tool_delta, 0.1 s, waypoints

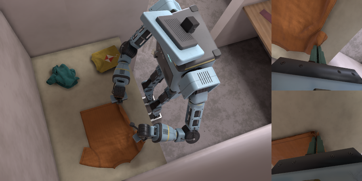R 48 1633 539, 0 100 -1, 95 0 32, 5. L 195 1588 281, 0 100 -1, 80 1 59, 3. Base. Camera 1670, 10 93 36, 99 -11 0

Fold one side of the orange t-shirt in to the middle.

R488500500500500499502 L488497500500500500497 B500489500
